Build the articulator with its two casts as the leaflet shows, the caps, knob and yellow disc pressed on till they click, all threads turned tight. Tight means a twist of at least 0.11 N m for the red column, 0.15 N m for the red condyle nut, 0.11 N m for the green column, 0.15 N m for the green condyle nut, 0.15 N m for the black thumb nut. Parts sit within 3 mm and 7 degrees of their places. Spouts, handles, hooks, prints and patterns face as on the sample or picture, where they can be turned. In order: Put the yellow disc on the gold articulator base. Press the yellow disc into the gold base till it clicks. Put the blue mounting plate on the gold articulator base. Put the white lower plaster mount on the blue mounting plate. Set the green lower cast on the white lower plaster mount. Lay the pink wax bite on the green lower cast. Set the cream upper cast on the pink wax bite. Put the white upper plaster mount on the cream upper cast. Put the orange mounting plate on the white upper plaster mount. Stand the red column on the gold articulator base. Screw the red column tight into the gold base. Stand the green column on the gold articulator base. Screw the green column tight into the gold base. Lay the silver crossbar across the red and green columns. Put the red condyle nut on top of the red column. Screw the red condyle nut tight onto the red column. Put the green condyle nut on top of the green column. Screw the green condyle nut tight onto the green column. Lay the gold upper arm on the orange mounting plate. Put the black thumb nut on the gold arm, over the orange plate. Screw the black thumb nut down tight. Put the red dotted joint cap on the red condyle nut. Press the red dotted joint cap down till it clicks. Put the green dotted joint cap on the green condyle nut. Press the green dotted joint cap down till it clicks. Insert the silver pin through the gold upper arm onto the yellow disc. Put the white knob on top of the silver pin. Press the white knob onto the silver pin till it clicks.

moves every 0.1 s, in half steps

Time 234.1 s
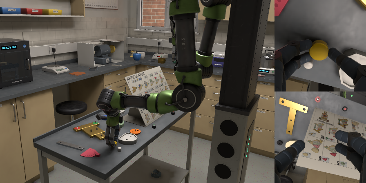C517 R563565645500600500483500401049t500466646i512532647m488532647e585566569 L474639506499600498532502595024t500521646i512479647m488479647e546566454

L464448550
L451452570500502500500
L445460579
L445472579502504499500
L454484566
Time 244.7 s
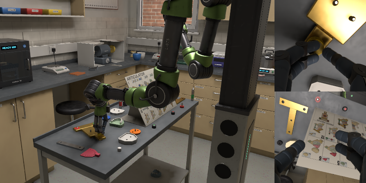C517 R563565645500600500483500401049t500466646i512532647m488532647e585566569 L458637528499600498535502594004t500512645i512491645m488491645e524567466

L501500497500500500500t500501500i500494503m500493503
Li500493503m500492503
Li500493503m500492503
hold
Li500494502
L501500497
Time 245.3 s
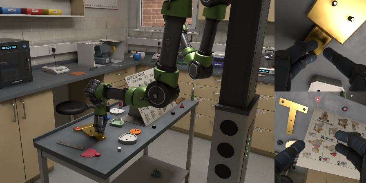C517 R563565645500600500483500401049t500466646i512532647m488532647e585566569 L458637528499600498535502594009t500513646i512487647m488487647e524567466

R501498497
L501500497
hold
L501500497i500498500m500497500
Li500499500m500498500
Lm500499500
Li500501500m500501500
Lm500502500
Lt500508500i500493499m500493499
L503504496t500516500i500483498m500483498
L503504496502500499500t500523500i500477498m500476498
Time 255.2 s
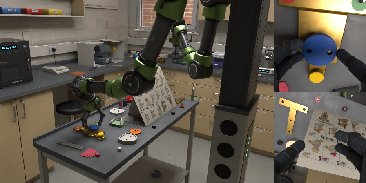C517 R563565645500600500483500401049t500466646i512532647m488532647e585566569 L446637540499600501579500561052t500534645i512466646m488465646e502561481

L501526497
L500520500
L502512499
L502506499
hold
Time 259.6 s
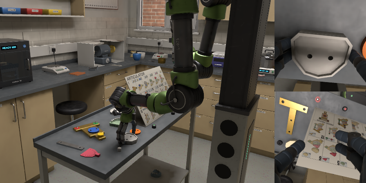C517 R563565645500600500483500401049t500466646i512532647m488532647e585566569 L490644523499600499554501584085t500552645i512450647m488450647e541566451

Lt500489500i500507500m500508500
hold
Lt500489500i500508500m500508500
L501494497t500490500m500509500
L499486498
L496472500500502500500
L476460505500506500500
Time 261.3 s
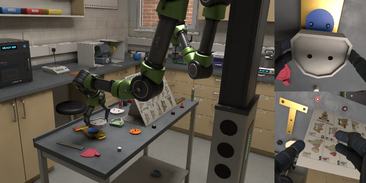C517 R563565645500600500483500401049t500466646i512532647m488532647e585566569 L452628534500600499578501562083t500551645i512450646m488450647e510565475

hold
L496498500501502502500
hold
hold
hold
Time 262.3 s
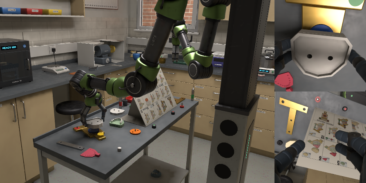C517 R563565645500600500483500401049t500466646i512532647m488532647e585566569 L446630539499600499580502561083t500551645i512450646m488450647e504562480

L483514521
L494520510
L499524503500500500500
L501528497
L501526497
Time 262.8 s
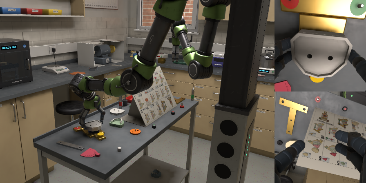C517 R563565645500600500483500401049t500466646i512532647m488532647e585566568 L444635541499600498579502561083t500551645i512450646m488450647e500560483

L501518497
L500512500
hold
hold
hold
Lt500493500i500506500m500506500
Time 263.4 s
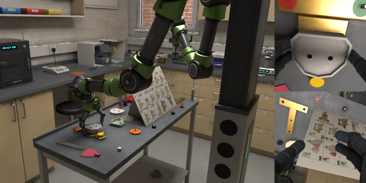C517 R563565645500600500483500401049t500466646i512532647m488532647e585566569 L444638542499600498579502561084t500551645i512450646m488450647e499560483

L501498497t500498500i500502500m500502500
L501496497t500501500i500499500m500499500
L503492496t500502500i500498500m500498500
L503480496t500503500i500496500m500497500
L504466500500502500500t500504500i500496500m500496500
L514452511499512503500t500511500i500490500m500490500
L533446527498528505500t500509500i500491500
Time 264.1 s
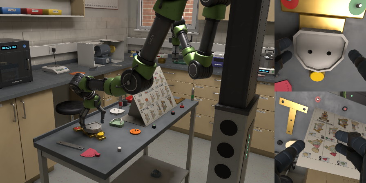C517 R563565645500600500483500401049t500466646i512532647m488532647e585566569 L445633542499600498581502559095t500557645i512445647m488445647e501561483

L562456550497554508500
L586472570496578511500t500502500
L602490584495594513500
L606500587498600514500
L597510578500596513500
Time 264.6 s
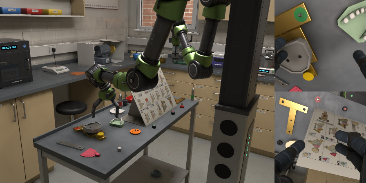C517 R563565646500600500483500401049t500466646i512532647m488532647e585566569 L461628556489599499599511509108t500563645i512438646m488439647e506560490

L585514566502586508500
L562514546500566504500
L540510528501546502500
L519506513
hold
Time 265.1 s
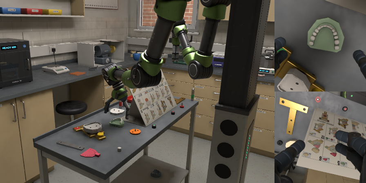C517 R563565646500600500483500401049t500466646i512532647m488532647e585566569 L474630567485599506592516463108t500563645i512438646m488439647e509559496

L504500498500502500500
hold
hold
hold
L499506498499500494500t500494500i500505500m500505500
L498516496497500488500
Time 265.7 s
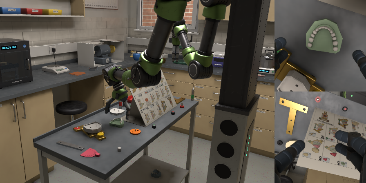C517 R563565646500600500483500401049t500466646i512532647m488532647e585566569 L474631567487599505592514462103t500561645i512440646m488441647e509558497

L496532497493500481500i500505500m500505500
L496544497492500477500t500494500i500505500m500505500
L498548496494500483500t500494500i500506500m500505500
L501546497t500494500m500505500
L503536496t500494500i500506500m500505500
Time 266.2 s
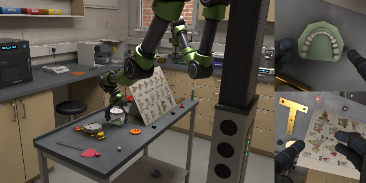C517 R563565646500600500483500401049t500466646i512532647m488532647e585566569 L474640567499600501592502462087t500552645i512448646m488448647e502553505

L503524496t500494500i500506500m500505500
L501512497t500494500i500506500m500505500
L501504497t500494500i500506500m500505500
Lt500494500i500505500m500505500
Lt500499500i500501500m500505500
Lt500497500i500502500m500502500
Lt500493500i500505500m500504500
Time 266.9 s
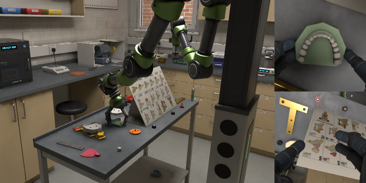C517 R563565646500600500483500401049t500466646i512532647m488532647e585566569 L474643567499600501592502462074t500545645i512454646m488454646e501551506

Lt500489499i500508500m500507500
Lt500488499i500509500m500508500
Li500510500m500509500
hold
L499496498
L499494498
L498486496501504502500
L496472495503510505500
L487464491510528515500
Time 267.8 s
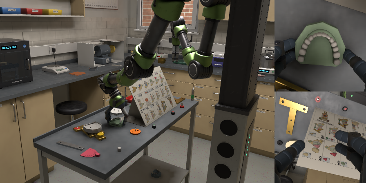C517 R563565646500600500483500401049t500466646i512532647m488532647e585566569 L474642567498600501592502461073t500544645i512454646m488454647e502552505

L474460488517552527500
L466462481524576531500
L463462478524590531500
L461462474520596524500
L462462471514598515500
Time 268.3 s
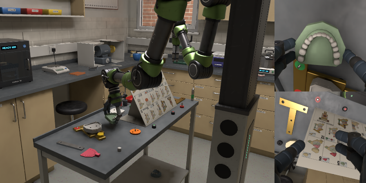C517 R563565645500600500483500401049t500466646i512532647m488532647e585566569 L466633564484596522557527422073t500544645i512454646m488454647e510560493

L460460468506600508500
L460458463497602504500
L459458460490602502500
L455464453481600502500
L452472445476600505500
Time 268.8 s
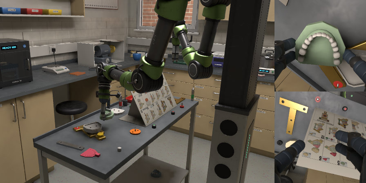C517 R563565646500600500483500401049t500466646i512532647m488532647e585566569 L458625557501596527489527404073t500544645i512454646m488454647e510562489

L447478439470600507500
L446486437470596512500
L448494438473586513500
L459500446479570512500
L470504461485552511500
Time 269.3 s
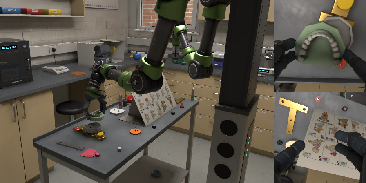C517 R563565646500600500483500401049t500466646i512532647m488532647e585566569 L447623546505600507433508426073t500544645i512454646m488454647e510562486

L484504475491532509500
hold
hold
hold
hold
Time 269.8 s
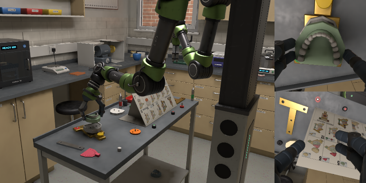C517 R563565645500600500483500401049t500466646i512532647m488532647e585566569 L444623541502600500420501440073t500544645i512454646m488454647e512563484

L499504498
L499510498502500499500
L499520498501502497500
L499528498
L499534498
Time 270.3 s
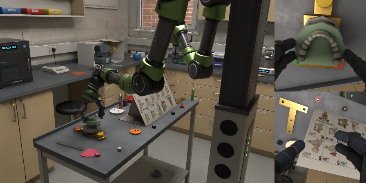C517 R563565645500600500483500401049t500466646i512532647m488532647e585566569 L444627542503600501420502440073t500544645i512454646m488454647e511563485

L499532498
L501526497
L501520497
L501514497
hold
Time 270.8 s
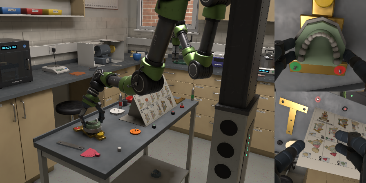C517 R563565645500600500483500401049t500466646i512532647m488532647e585566569 L444633542503600500420502440073t500544645i512454647m488454647e510563485

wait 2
Lt500492500i500507500m500507500
L501496497t500497500i500502500m500502500
L501490497t500501500i500499500m500499500
L501482497t500502500i500498500m500498500
L501468497t500503500i500497500m500497500
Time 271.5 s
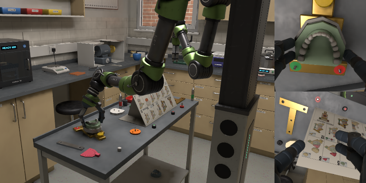C517 R563565646500600500483500401049t500466646i512532647m488532647e585566569 L444632542503600501420502440076t500546645i512453647m488453647e511563485

L501456497t500504500i500496500m500496500
L501454497t500507500i500496500m500496500
L501458497
hold
L501486497t500501500
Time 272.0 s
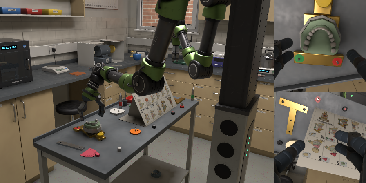C517 R563565645500600500483500401049t500466646i512532647m488532647e585566569 L444623542502600501420502440087t500553645i512449647m488449647e511563485

hold
hold
hold
L506496480502500499500t500495500i500504500m500504500
L511492457504498498500t500487500i500512500m500512500
L523494418t500487500i500512500m500512500
